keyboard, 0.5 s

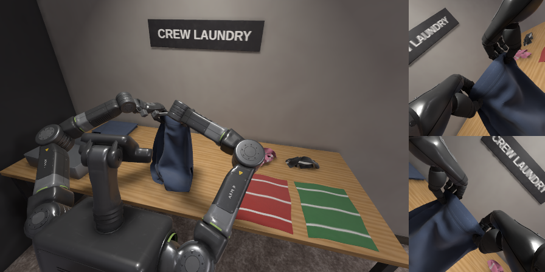R -85 416 825, 10 92 37, 1 -37 93, 0, tips 16 48 121, 18 62 126, 3 58 125, -13 54 121, -28 55 109. L -207 423 881, 21 92 32, -69 37 -62, 0, tips 19 -46 121, 23 -63 126, 4 -59 125, -13 -54 121, -27 -56 109. Base. Camera 733, 1 50 87, 100 -2 0

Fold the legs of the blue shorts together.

R> d4 f51 w57 k2 q5 j1 L> f52 w46 k2 q5 j1 x1
